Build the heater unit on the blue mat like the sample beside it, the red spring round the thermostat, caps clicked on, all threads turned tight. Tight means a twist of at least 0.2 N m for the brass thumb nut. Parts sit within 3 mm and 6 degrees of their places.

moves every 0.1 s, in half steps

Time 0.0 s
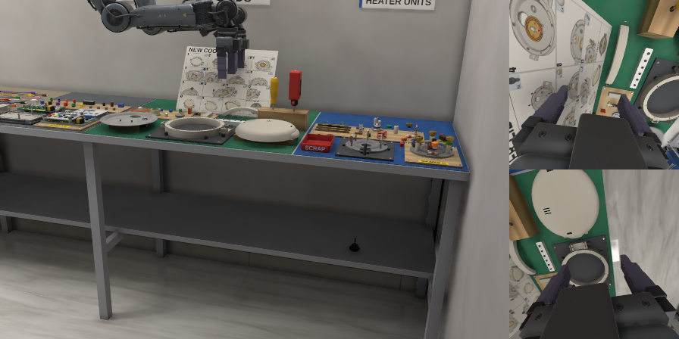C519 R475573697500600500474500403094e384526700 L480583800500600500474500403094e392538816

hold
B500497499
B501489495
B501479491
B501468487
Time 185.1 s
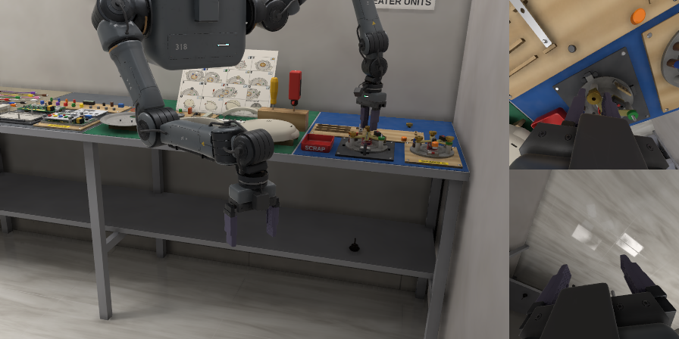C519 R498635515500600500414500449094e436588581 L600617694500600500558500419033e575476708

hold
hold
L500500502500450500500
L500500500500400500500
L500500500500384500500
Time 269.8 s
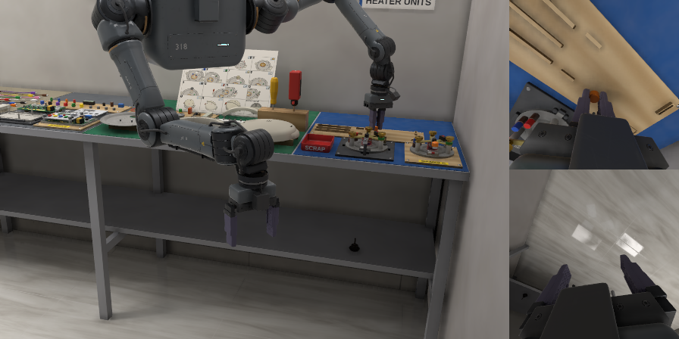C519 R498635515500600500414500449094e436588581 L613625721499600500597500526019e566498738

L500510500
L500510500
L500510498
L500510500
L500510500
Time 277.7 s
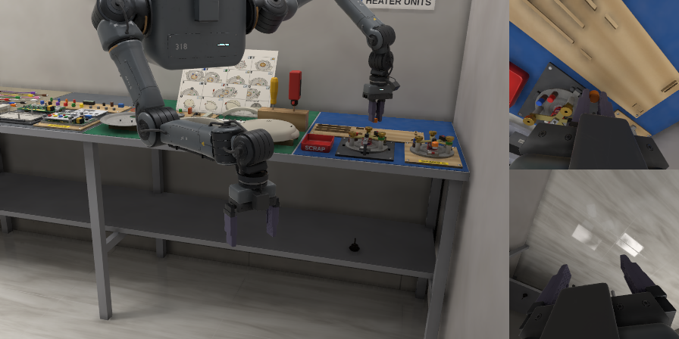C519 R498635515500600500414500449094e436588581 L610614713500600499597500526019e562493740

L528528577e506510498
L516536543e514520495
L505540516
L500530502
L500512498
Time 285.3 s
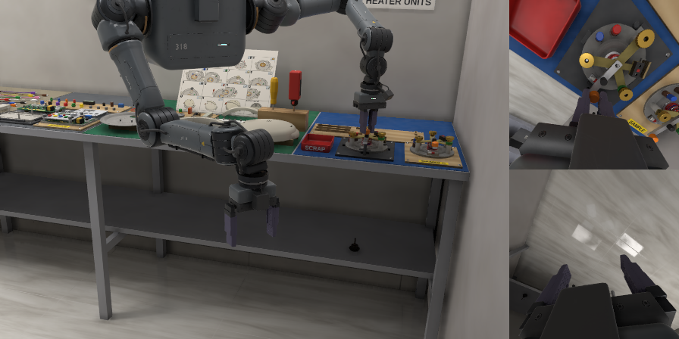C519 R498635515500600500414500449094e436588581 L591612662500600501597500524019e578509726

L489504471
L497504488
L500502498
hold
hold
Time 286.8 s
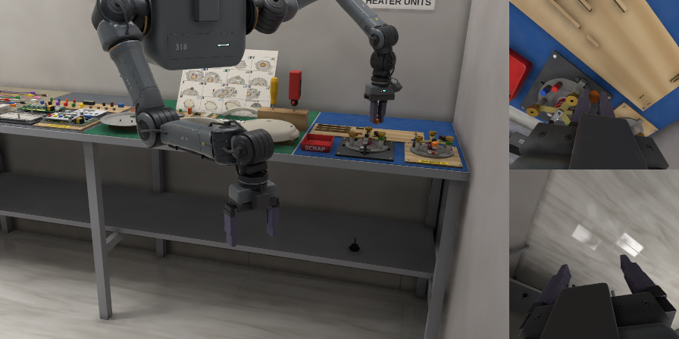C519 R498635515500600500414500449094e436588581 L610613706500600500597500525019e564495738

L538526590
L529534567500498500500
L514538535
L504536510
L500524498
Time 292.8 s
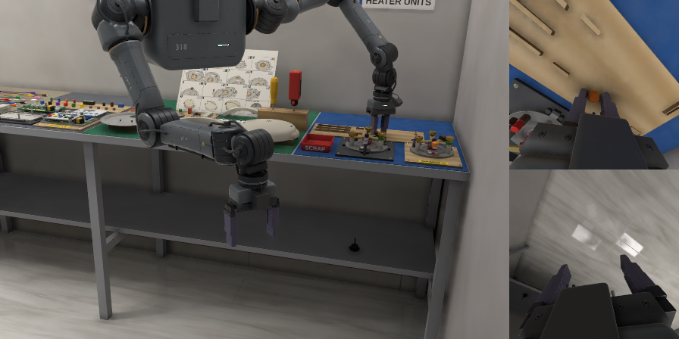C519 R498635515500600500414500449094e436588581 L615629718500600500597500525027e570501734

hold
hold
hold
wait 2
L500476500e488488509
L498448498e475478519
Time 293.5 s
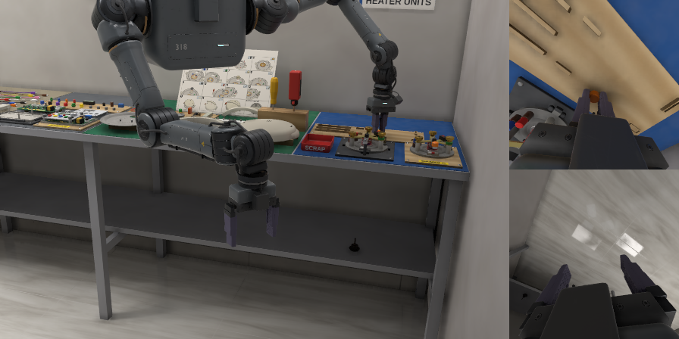C519 R498635515500600500414500449094e436588581 L615625718500600500597500525019e569500735

L496422490e467460518
L489410473e465454514
L475436439
L461476406
L451496389
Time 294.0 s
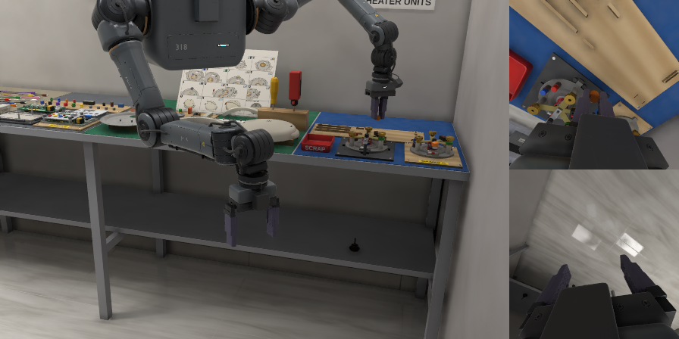C519 R498635515500600500414500449094e436588581 L608610702500600500597500525019e563492738

L451500387500502500500
L455502390
L455502392e537544480
L455500394
L457500398500502500500
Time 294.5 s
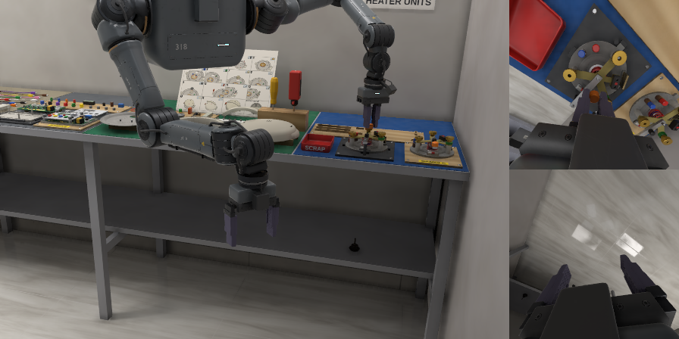C519 R498635515500600500414500449094e436588581 L597610674500600500597500525019e572502732

L464502414
L471502433
L482510457
L491518480
L498514494
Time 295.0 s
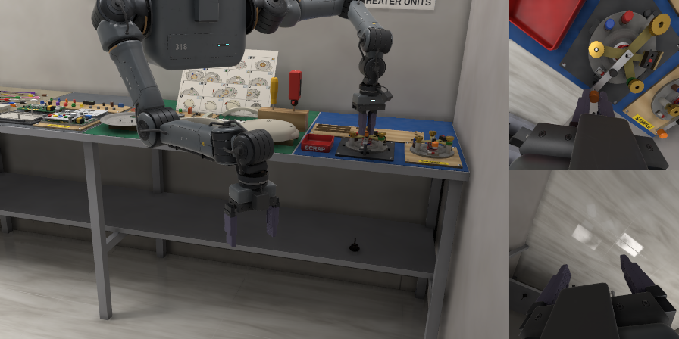C519 R498635515500600500414500449094e436588581 L590613658500600500597500524019e580512724

hold
hold
hold
L502478508
L507460522
L523476561
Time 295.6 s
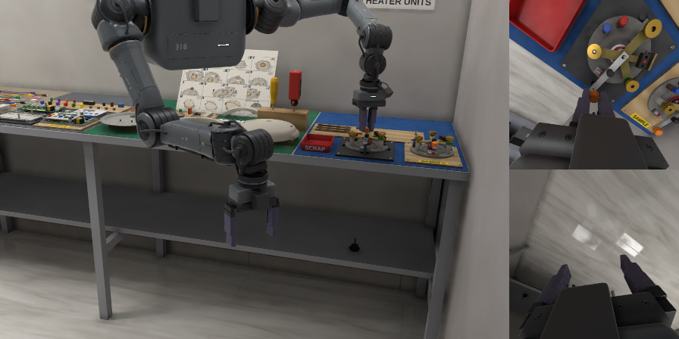C519 R498635515500600500414500449094e436588581 L590608661500600500597500524019e578509726

L535502598
L540512616e448444545
L544514618500498500500
L544516616
L542516616
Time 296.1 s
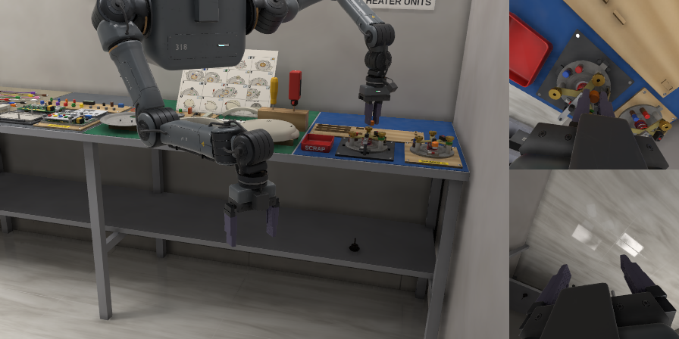C519 R498635515500600500414500449094e436588581 L602611691500600500597500525019e566495736

L542514616
L540516614500498500500e481490513
L535522598
L528528577
L516538545
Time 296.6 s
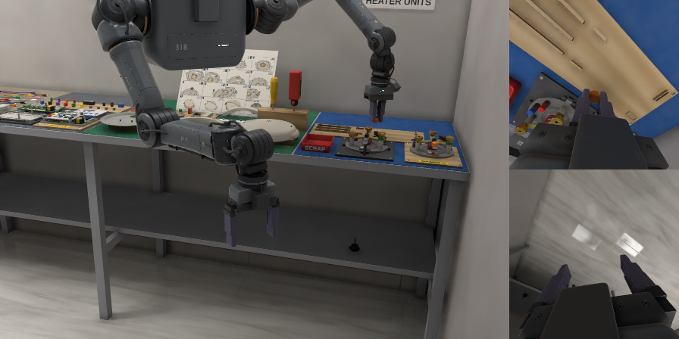C519 R498635515500600500414500449094e436588581 L612617719500600500597500525019e563493738

L505540514
L500528500
L500512500
hold
hold
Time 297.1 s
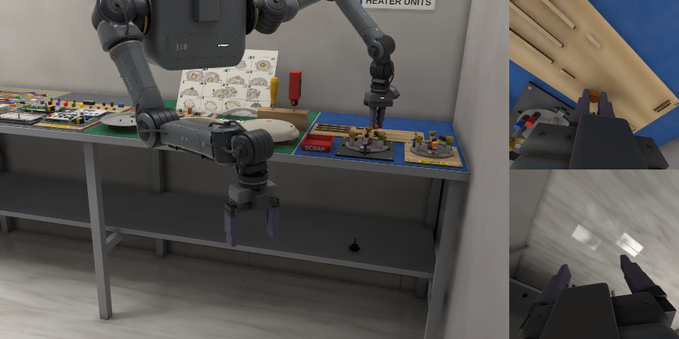C519 R498635515500600500414500449094e436588581 L613623721500600500597500525019e565496737

hold
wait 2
L500504500
L500510500
L500510500
L500510500
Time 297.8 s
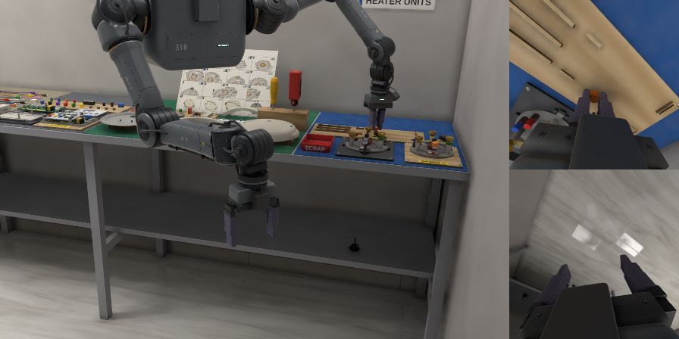C519 R498635515500600500414500449094e436588581 L613625721500600500597500525019e566497737

L500510500
L500510500
L500510500
L500510500
L500510500
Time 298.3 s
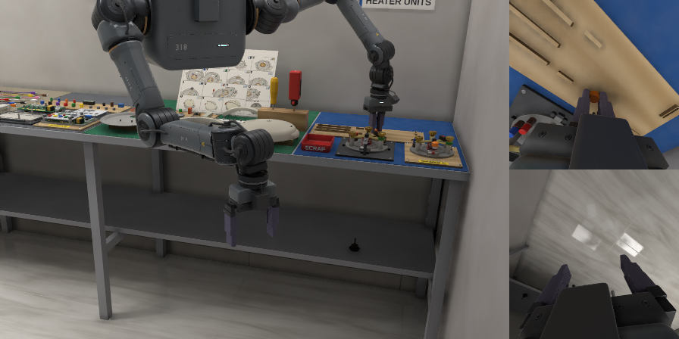C519 R498635515500600500414500449094e436588581 L613628721500600500597500525019e567499736

L500510500
L500510500
L500508500
L500506500
hold
L500500500
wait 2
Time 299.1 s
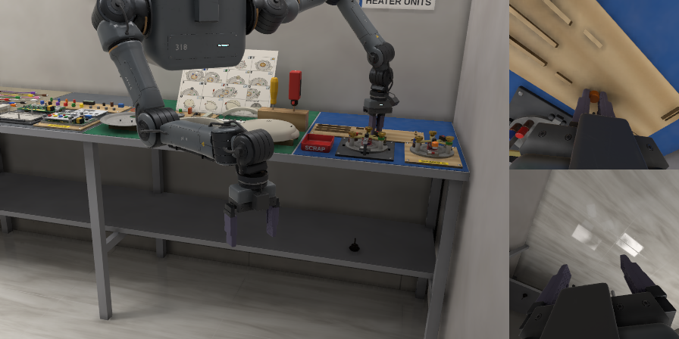C519 R498635515500600500414500449094e436588581 L613629721500600500597500525019e568500736

hold
hold
hold
L500500500500500500511
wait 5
L500498500
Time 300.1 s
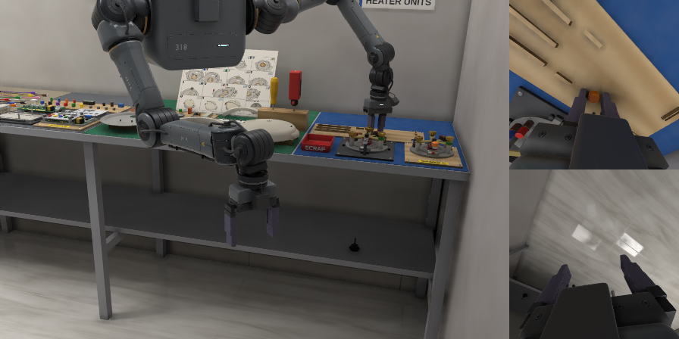C519 R498635515500600500414500449094e436588581 L613629721500600500597500525030e568500736

L500482500500504500500
L500464500500512500500
L502454500500524500500
L500454502500532500500
L500464500498528500500
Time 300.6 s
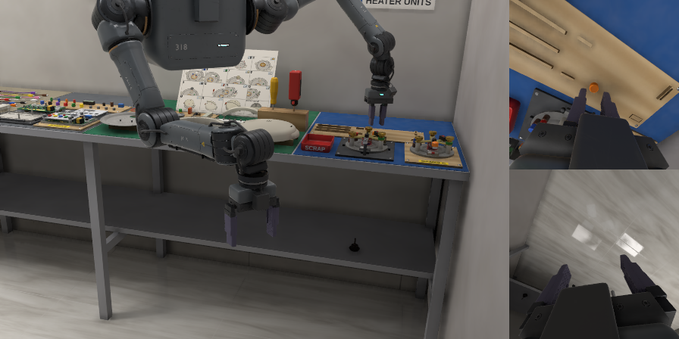C519 R498635515500600500414500449094e436588581 L613620721500600500600500509030e565493737

L500476500500518500500
L500488500500510502500
L500496500
L500500500500500500500
L500500500
hold
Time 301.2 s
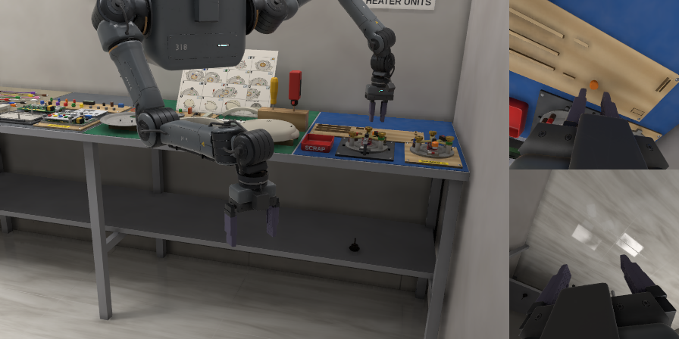C519 R498635515500600500414500449094e436588581 L613617721500600500600500500030e564491736

hold
L500518500
L498540500
L498550500
L500548500
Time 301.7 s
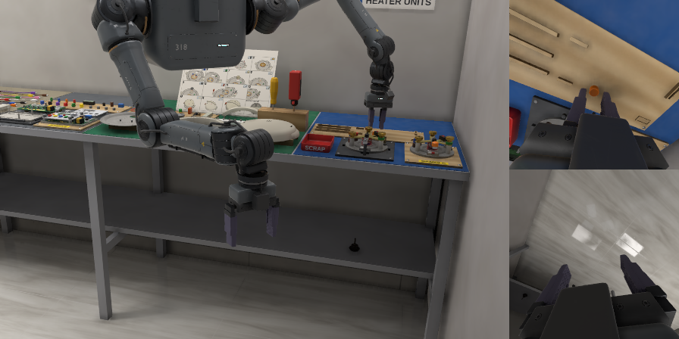C519 R498635515500600500414500449094e436588581 L613625721500600500600500500030e567495735

L500536500
L500522500
hold
L500502500
L500500500500500500480
hold
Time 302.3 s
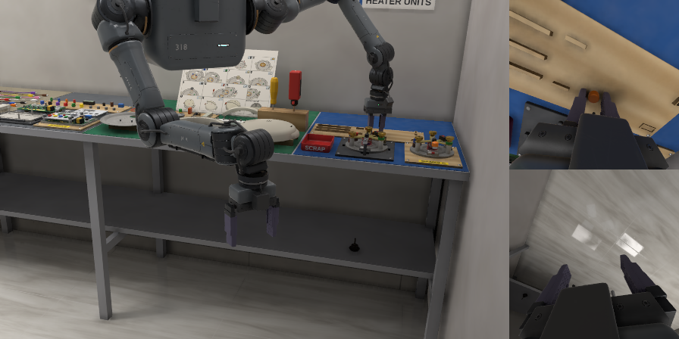C519 R498635515500600500414500449094e436588581 L613629721500600500600500500030e569498734

hold
hold
hold
hold
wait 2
L500476500e485490511
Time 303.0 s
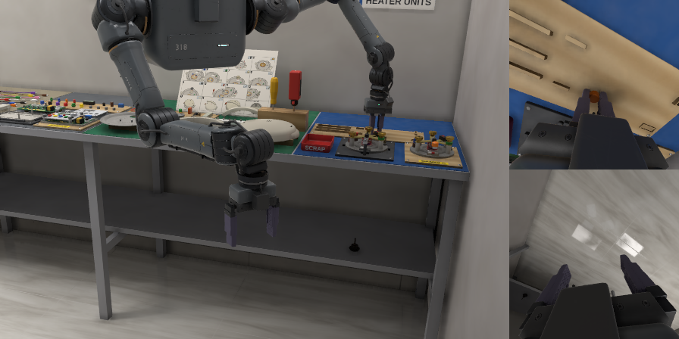C519 R498635515500600500414500449094e436588581 L613629721500600500600500500019e569498734

L498450498
L495428484
L486420463
L475446429
L465482402
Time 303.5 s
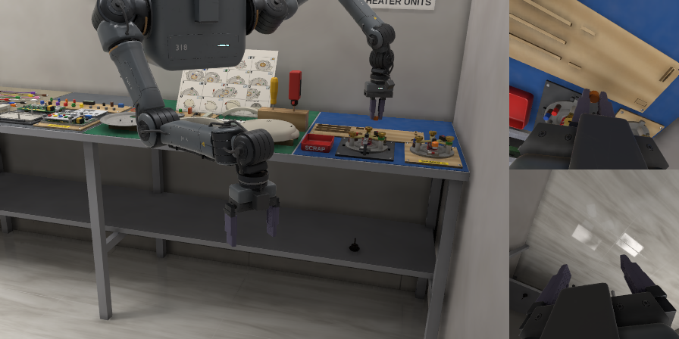C519 R498635515500600500414500449094e436589581 L610612713500600500600500500019e562489737

L459498390500502500500
L459500388e524528491
L459500390
L461500388
L461502392500502502500
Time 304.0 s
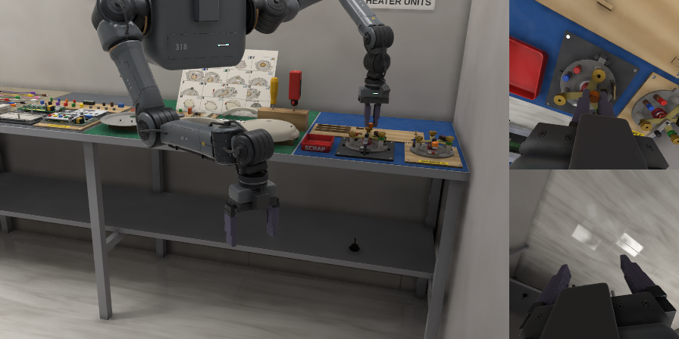C519 R498635515500600500414500449094e436588581 L598612682500600500600500499019e570496733

L463502400
L468500414
L475500431
L484504453
L491506472
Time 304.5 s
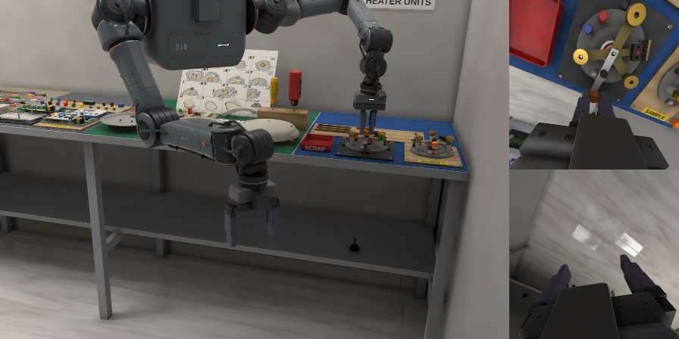C519 R498635515500600500414500449094e436588581 L590612660500600500600500498019e579509724

L495504488
hold
hold
hold
L504478508
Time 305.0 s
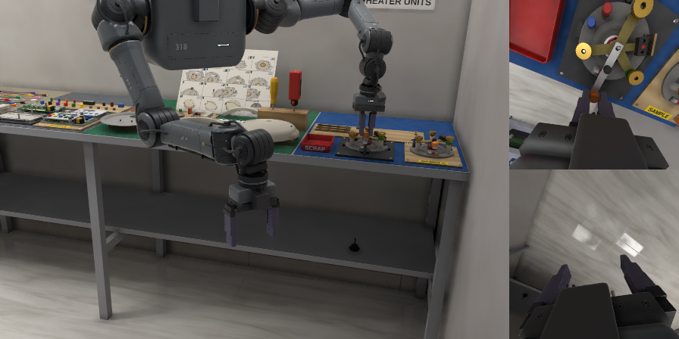C519 R498635515500600500414500449094e436588581 L590613659500600500600500498019e580511723

L509460522
L523476561500494500500e464450540
L535502598500488500500e454442544
L540512614500486500500e452442538
L542514618500486500500e454450532
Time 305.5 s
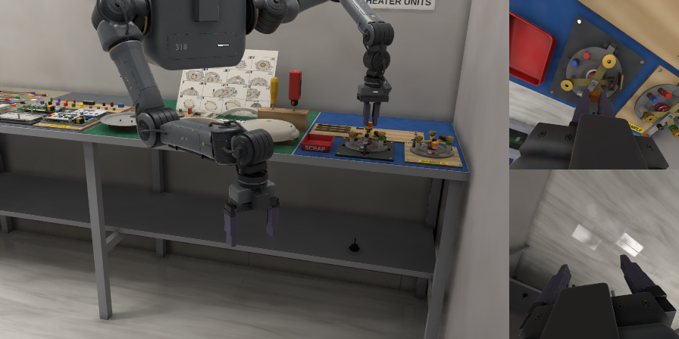C519 R498635515500600500414500449094e436588581 L598610681500600500600500507019e570498733

L542516618500486500500e461462526
L542516618500486500500e469472521
L542516616500486498500e477482515
L543516612500486498500e486490509
L535520598500488500500e494500506
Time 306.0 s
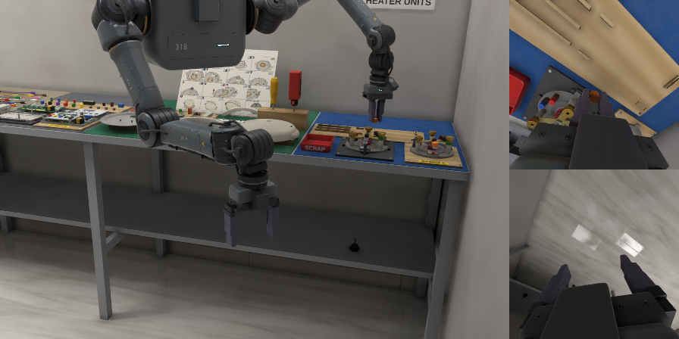C519 R498635515500600500414500449094e436588581 L610614713500600500598500520019e563491738

L528528577500490500500
L516538543500492500500
L505540514500494498500
L500528502
L500512500
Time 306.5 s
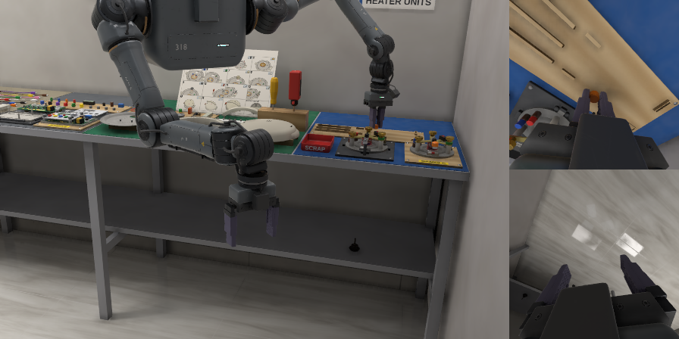C519 R498635515500600500414500449094e436588581 L613623722500600499597500525019e565495737

L500504500
hold
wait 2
L500504500
L500508500
L500510500
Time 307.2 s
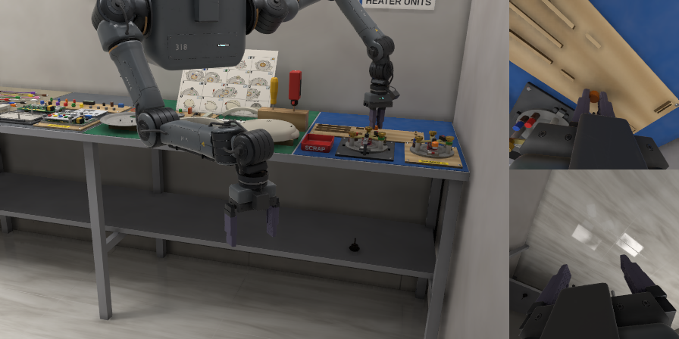C519 R498635515500600500414500449094e436588581 L613624721500600499597500525019e566496737

L500510500
L500510500
L500510500
L500510500
L500510500
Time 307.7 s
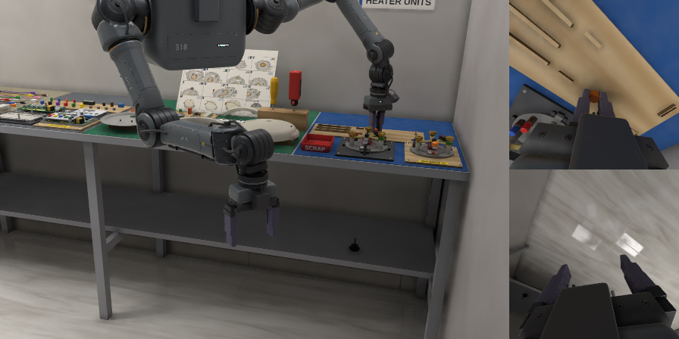C519 R498635515500600500414500449094e436588581 L613627721500600499597500525019e567498736

L500510500
L500510500
L500510500
L500508500
L500506500
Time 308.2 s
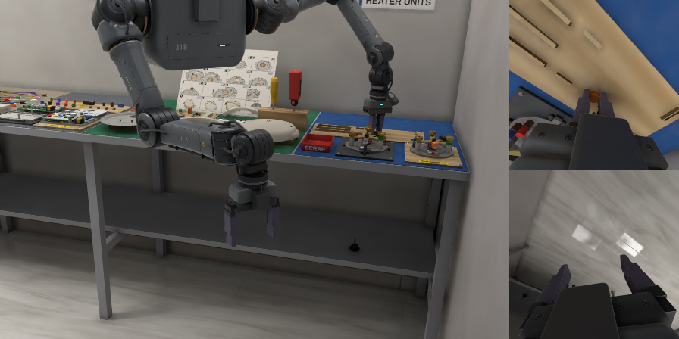C519 R498635515500600500414500449094e436588581 L613629721500600499597500526019e568499735

L500500500
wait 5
L500500500500500500511
hold
hold
hold
hold
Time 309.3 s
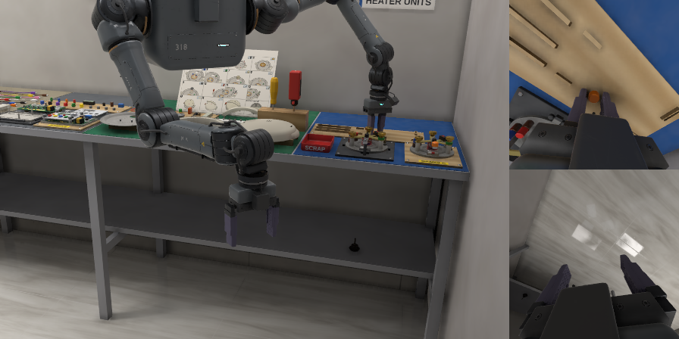C519 R498635515500600500414500449094e436588581 L613629721501600499597500525030e568499735

hold
L500490500500502500500
L500472500502508502500
L500456500502518502500
L502452500500530500500
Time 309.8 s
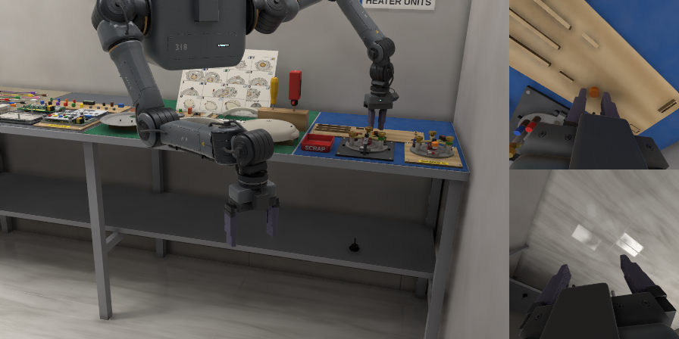C519 R498635515500600500414500449094e436588581 L613623721500600500598500518030e567495736

L500460500500530500500
L500472498500522500500
L500482498500514500500
hold
hold
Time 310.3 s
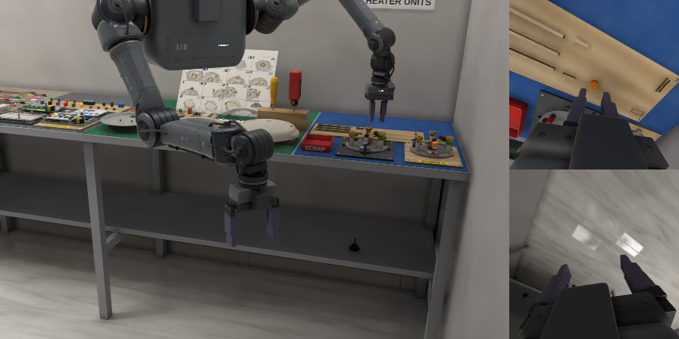C519 R498635515500600500414500449094e436588581 L613616721500600500600500500030e564490736

hold
L500520500
L500538500
L498548500
L500548502
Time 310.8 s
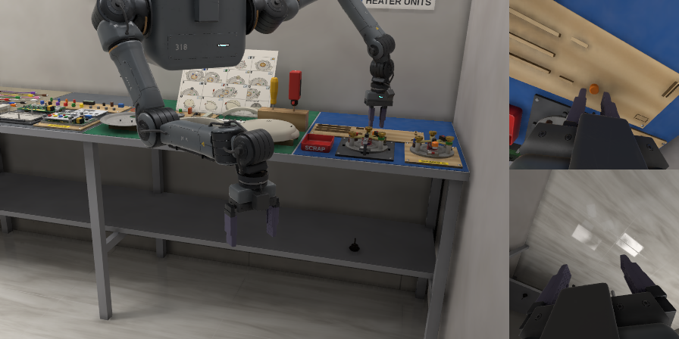C519 R498635515500600500414500449094e436588581 L613623721500600500600500500030e567494735

L500536502
L500522500
L500510500
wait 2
L500500500500500500480
hold
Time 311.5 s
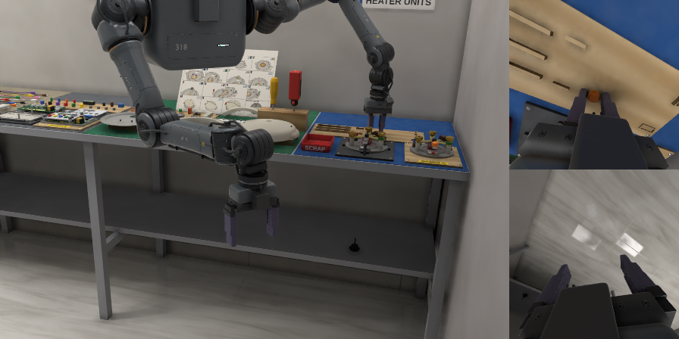C519 R498635515500600500414500449094e436588581 L613629721500600500600500501030e570498733

hold
hold
hold
hold
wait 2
L500476500e488490509
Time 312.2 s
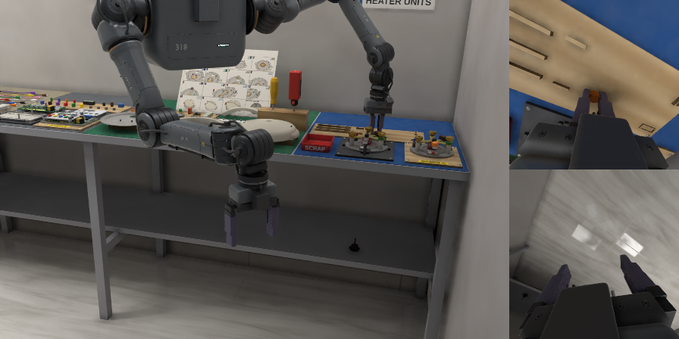C519 R498635515500600500414500449094e436588581 L613629721500600500600500500019e570498733

L498450496
L495426484
L486418463500502502500
L475446431
L465482402e504504498
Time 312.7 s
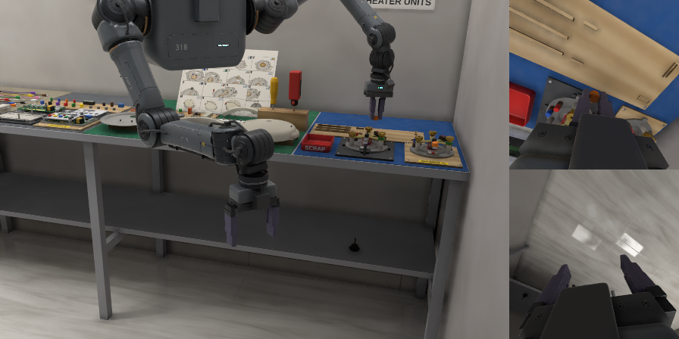C519 R498635515500600500414500449094e436588581 L609612710500600500600500500019e563488736

L459500388e516520495
L459500388e525526487
L459500390500502500500e531532483
L461500390
L461502392
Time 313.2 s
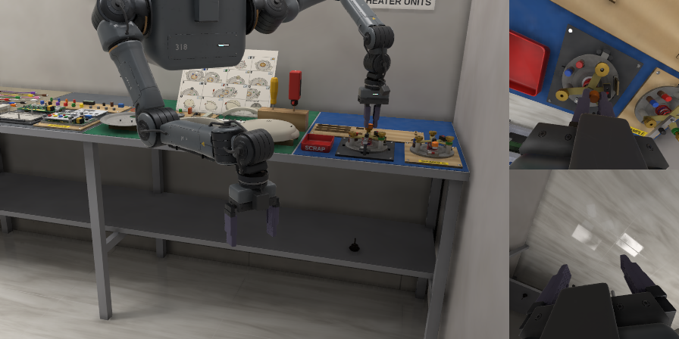C519 R498635515500600500414500449094e436588581 L597612679500600500600500499019e570496732

L463502398
L468500414500502500500
L475500431
L484504453
L491506472
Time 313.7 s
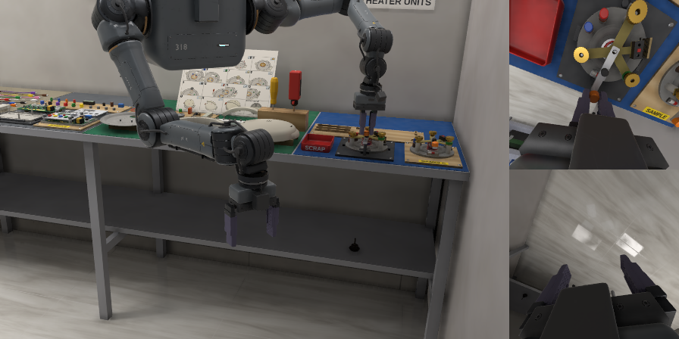C519 R498635515500600500414500449094e436588581 L590612659500600500600500498019e579509724

L497504488
hold
L500500500
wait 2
L502478508
L507460522500498500500
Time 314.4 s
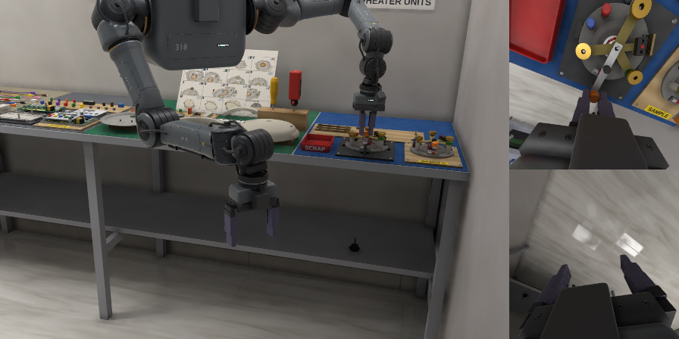C519 R498635515500600500414500449094e436588581 L590611659500600500600500498019e579509724

L523476561500492500500
L535502598500488502500e454440544
L540512616500486502500
L542514618500486500500
L544516618500486498500
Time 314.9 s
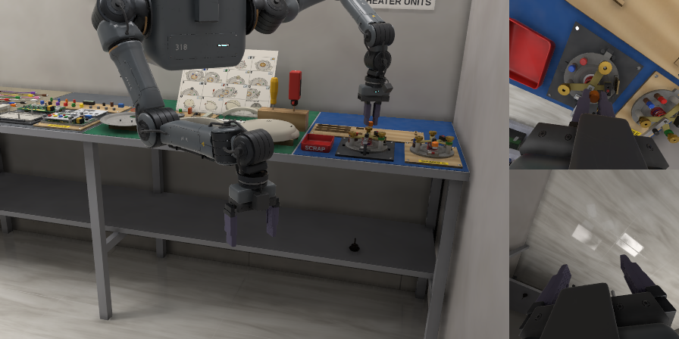C519 R498635515500600500414500449094e436588581 L599610684499600500600501509019e568495733

L542516616500488498500
L542516616500488500500
L541516612500486500500e485496511
L535520600500486500500e494506510
L528528577500488500500e504514504
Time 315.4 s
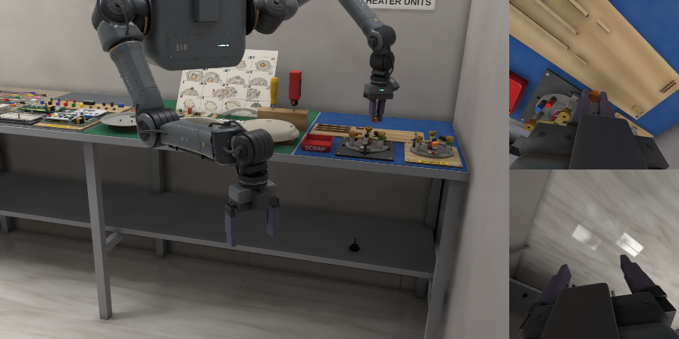C519 R498635515500600500414500449094e436588581 L611615715499600500598501521019e563491737

L516538545502492498500
L505540514502496498500
L500528500500498500500
L500512500500498500500
L500504500
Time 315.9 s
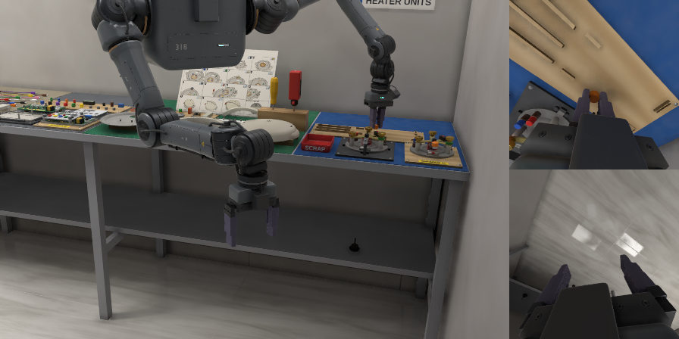C519 R498635515500600500414500449094e436588581 L613623721500600500597500526019e566495736

hold
hold
hold
hold
L500504500
L500508500
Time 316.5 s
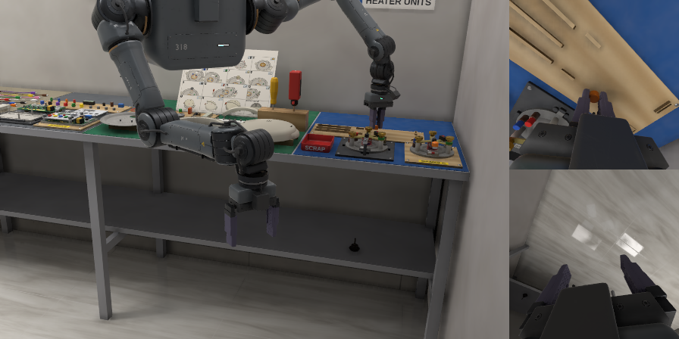C519 R498635515500600500414500449094e436588581 L613624721500600500597500526019e566496736

L500510500
L500510500
L500510500
L500510500
L500510500
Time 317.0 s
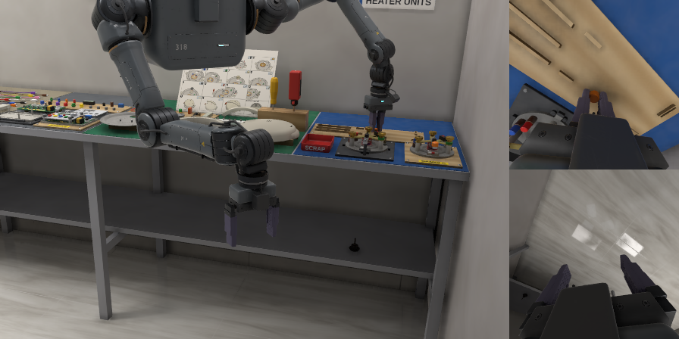C519 R498635515500600500414500449094e436588581 L613626721500600500597500526019e568497735

L500510500
L500510500
L500510500
L500510500
L500510500
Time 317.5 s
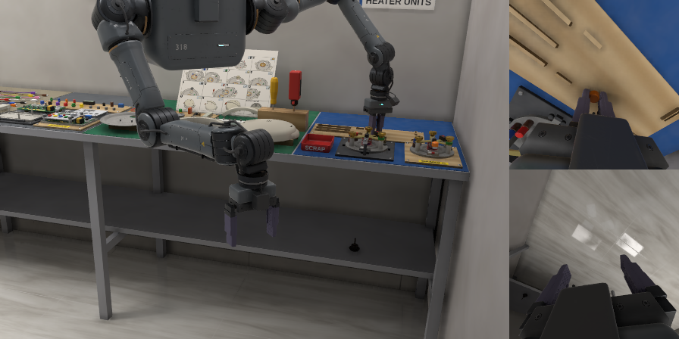C519 R498635515500600500414500449094e436588581 L613629721500600500597500526019e569499735

hold
L500500500
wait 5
L500500500500500500511
hold
hold
hold
hold
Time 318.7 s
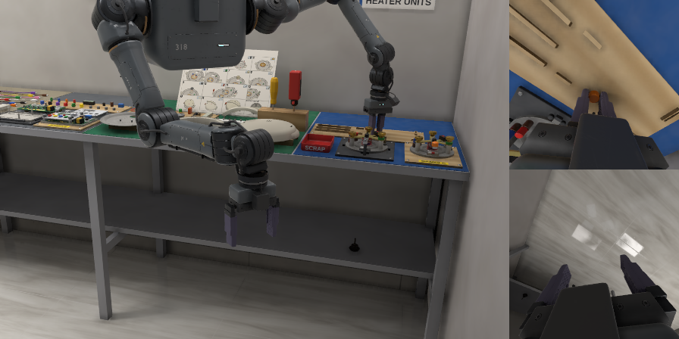C519 R498635515500600500414500449094e436588581 L613629721500600500597500526021e569499735

hold
L500492500500502500500
L500474498500508500500
L500460500500516500500
L500454500500526500500
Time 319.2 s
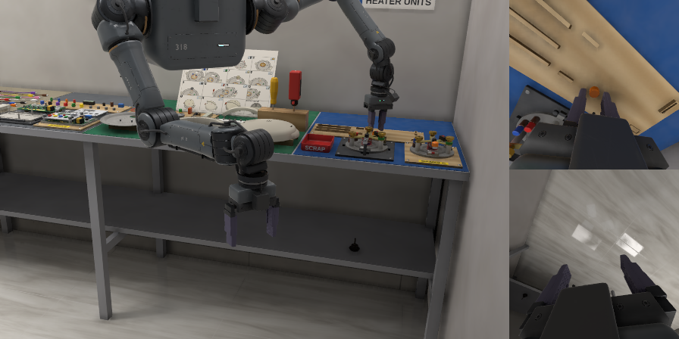C519 R498635515500600500414500449094e436588581 L613624721500600500598500519030e567495735

L500456500498532500500
L500468500498526500500
L500482498500516500500
L500492498
hold
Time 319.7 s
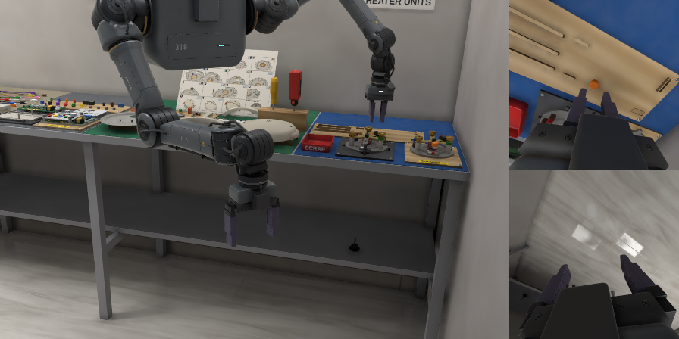C519 R498635515500600500414500449094e436588581 L613617721500600500600500500030e564490735

hold
hold
hold
L500520502
L500538502
L498548500
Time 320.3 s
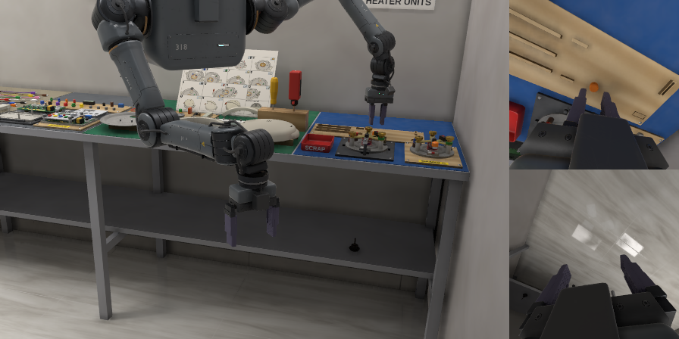C519 R498635515500600500414500449094e436588581 L613621721500600500600500500030e566492735

L498548500
L500536500
L502522500
L502510500
hold
